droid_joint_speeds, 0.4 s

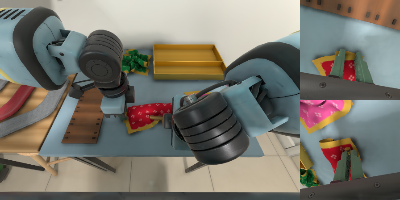R joints 146 23 -106 140 68 -84 32, 412 -74 27, 48 1 -88, -88 5 -48, 5. L joints 139 29 -100 118 96 -81 -2, 444 85 15, 1 -1 -100, 100 0 1, 20. Torso joints 217. Base. Head 0 54. Camera 244 0 364, 58 0 -81, 0 -100 0

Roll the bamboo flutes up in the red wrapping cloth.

[-0.04, 0.14, 0.13, -0.27, 0.53, 0.16, -0.48, 0.93, 0.00, 0.00, 0.00, 0.00, 0.00, 0.00, 0.00, 0.82, 0.000, 0.000, 0.000, 0.000, 0.00, 0.00]
